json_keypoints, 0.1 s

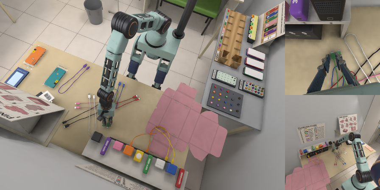R 647 -92 40, 33 9 -94, 28 -96 1, 21. Base. Camera 819 102 1105, -38 -4 -92, -34 93 10
{"arm": {"points": [607.3, -102.9, 152.3, 641.5, -72.2, 39.5, 652.9, -112.1, 39.8]}, "base": [0.0, 0.0, 0.000]}

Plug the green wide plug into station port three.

{"arm": {"points": [605.8, -102.5, 147.6, 639.5, -71.9, 34.6, 650.7, -111.9, 34.7]}, "base": [-0.1, -0.1, 0.000]}
